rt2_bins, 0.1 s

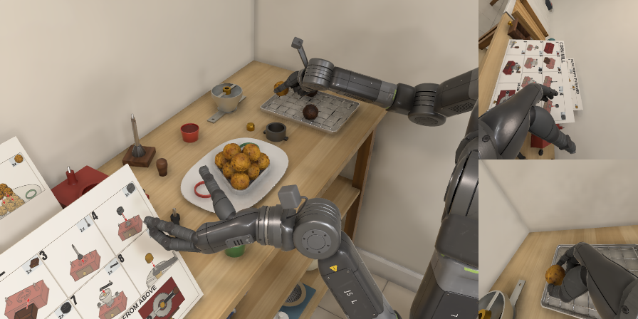R 637 -347 71, 77 4 -64, -6 -99 -12, 25, tips 15 18 124, 15 72 125, 6 43 69, -9 40 61, -21 40 54. L 433 386 270, 97 -20 14, -24 -90 37, 96, tips 15 12 123, 21 -106 124, 4 -106 125, -13 -107 122, -28 -104 102. Base. Camera 45 801 772, 44 -66 -61, -84 -54 -1

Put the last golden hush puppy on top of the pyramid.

0 124 145 134 126 127 141 228 128 128 128 128 128 128 128 128 128 128 128 128 128 128 127 128 128 128 128 128 128 0 128 128 128 128 128 128 128 128 128 128 128 128 128 128 128 128 128 128
